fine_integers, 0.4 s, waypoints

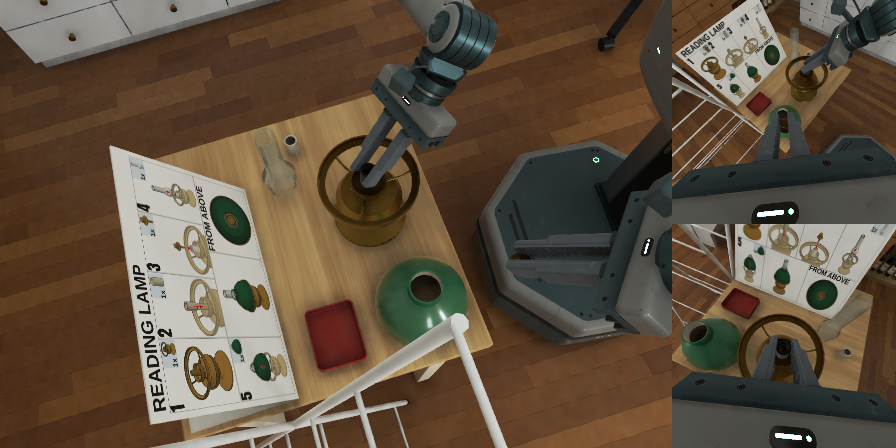R 630 31 178, 56 25 -79, 41 -91 0, 24. L 481 264 341, 51 -37 -78, -59 -81 0, 14. Camera 681 417 923, 1 -38 -93, -98 16 -8
63016,3095,17844,-27863,-5908,-9589,2444,48128,26408,34148,26502,-8571,9296,1443

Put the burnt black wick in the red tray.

64928,7352,23624,-28006,-5775,-9537,1850,48108,26417,34158,26510,-8579,9297,850
